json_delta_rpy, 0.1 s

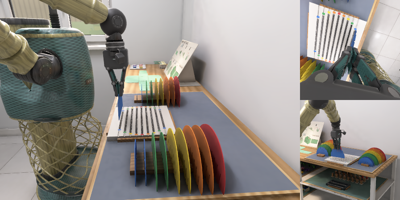R 519 -300 147, 3 -4 -100, -96 -29 -1, 2. Camera 781 -880 364, -22 90 -38, 97 24 -1

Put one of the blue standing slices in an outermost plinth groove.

{"arm": {"position": {"x": -0.4, "y": -2.2, "z": -4.8}, "grip": 0.00}}
